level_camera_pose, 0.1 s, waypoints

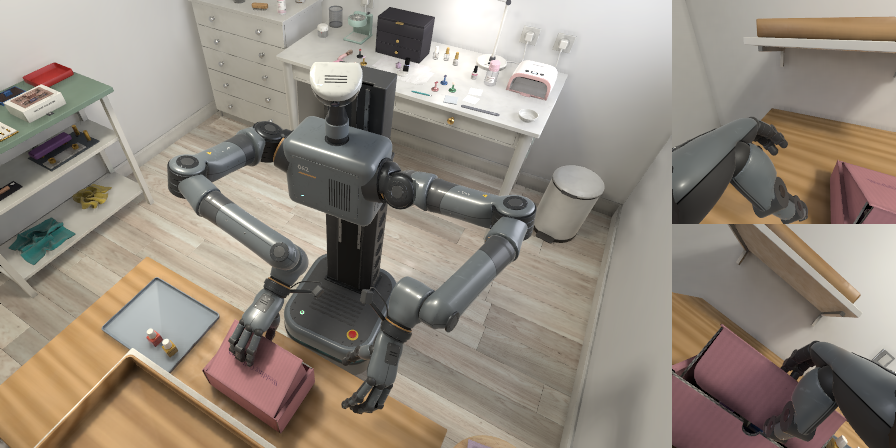R -185 933 457, -22 90 -37, -47 -43 -77, 62, tips 16 8 124, 27 87 125, 6 87 124, -16 86 121. L 26 877 357, -62 78 -5, -7 1 100, 76, tips 16 -1 124, 28 -93 125, 6 -93 124, -17 -93 121. Base. Camera 1047, 0 74 68, 100 0 0
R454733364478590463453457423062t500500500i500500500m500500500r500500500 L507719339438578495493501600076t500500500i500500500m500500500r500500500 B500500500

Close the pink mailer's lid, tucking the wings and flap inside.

R454734365478590463453457423047t500504500i500496500m500498500r500499500 L506720339438578495493501600076r500499500
